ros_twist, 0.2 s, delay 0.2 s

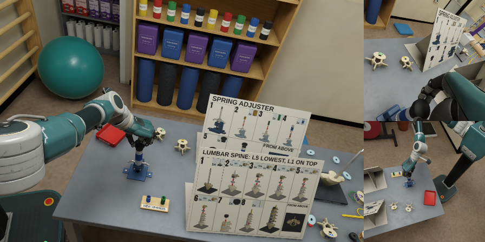R 549 -134 180, 0 0 -100, 99 12 0, 28, tips 15 25 124, 24 68 125, 7 69 125, -10 42 56, -22 42 51. Base. Camera 427 -709 846, 30 67 -67, 95 -27 16

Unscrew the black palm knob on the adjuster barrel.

twist: {linear: {x: 0.000, y: -0.001, z: 0.007}, angular: {x: 0.03, y: -0.03, z: 0.16}}
gripper: {position: 0.013}
thumb: {thumb_x: 0.000, thumb_y: 0.000, thumb_z: 0.000}
index: {index_x: 0.000, index_y: 0.000, index_z: 0.000}
middle: {middle_x: 0.000, middle_y: 0.000, middle_z: 0.000}
ring: {ring_x: 0.000, ring_y: 0.000, ring_z: 0.000}
little: {little_x: 0.000, little_y: 0.000, little_z: 0.000}
cmd_vel: {linear: {x: 0.000, y: 0.000}, angular: {z: 0.00}}
